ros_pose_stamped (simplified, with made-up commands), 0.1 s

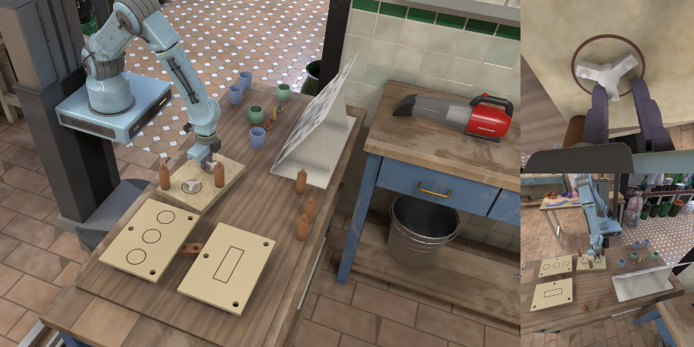R 504 -122 54, 3 1 -100, -16 -99 -1, 22. Base. Camera 1036 -1125 1049, -24 69 -68, 93 37 4
pose: {position: {x: 0.5042, y: -0.1221, z: 0.0539}, orientation: {x: -0.997, y: 0.081, z: -0.016, w: 0.005}}
gripper: {position: 0.0223}
base: {forward: 0.0000, left: 0.0000, turn_left: 0.000}

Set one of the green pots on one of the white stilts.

pose: {position: {x: 0.5047, y: -0.1212, z: 0.0569}, orientation: {x: -0.997, y: 0.081, z: -0.017, w: 0.005}}
base: {forward: 0.0000, left: -0.0001, turn_left: 0.000}
